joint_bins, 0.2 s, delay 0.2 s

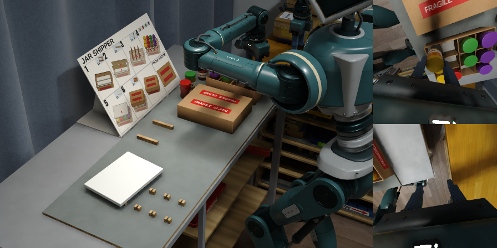R joints 120 66 -121 120 -81 82 35, 383 -290 125, 0 0 -100, 26 -96 0, 60. L joints 91 17 -84 108 93 -95 -13, 366 1 139, 0 -1 -100, 97 -25 0, 41. Torso joints 355. Base. Camera -711 1377 1120, 59 -57 -58, -70 -72 0

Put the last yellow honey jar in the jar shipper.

128 128 128 128 128 128 128 139 123 128 123 128 121 132 128 84 128 128 128 128
